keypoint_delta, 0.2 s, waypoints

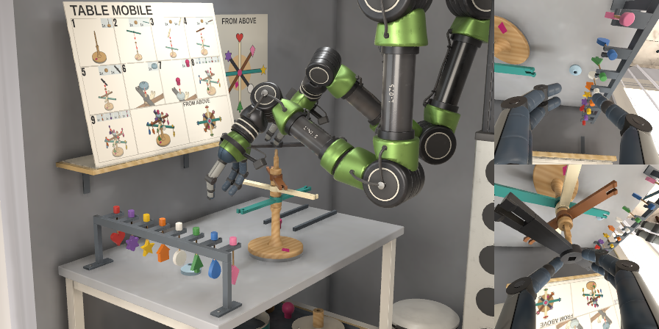R 74 328 1748, -59 81 3, -27 -16 -95, 34, tips 0 -29 147, 12 16 145, -12 29 146. L -62 414 1546, -30 93 23, -61 0 -79, 45, tips 0 32 146, 12 -30 146, -12 -31 147. Base. Camera 1405, 0 22 98, 100 0 0

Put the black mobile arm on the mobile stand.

R499506496496496493503502523t500503500i500496499m500500500 L500500500498500496503500504t500500500i500500500m500500500 B500500500
